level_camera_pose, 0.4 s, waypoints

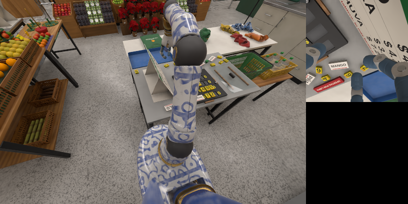R 104 411 645, 8 99 12, -70 -3 71, 47, tips 0 -56 147, 16 10 147, -16 9 147. Base. Camera 670, 0 84 55, 100 0 0
R526603411508599512430497571047t500500500i500500500m500500500 B500500500

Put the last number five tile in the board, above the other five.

R493591419506596526406496535047
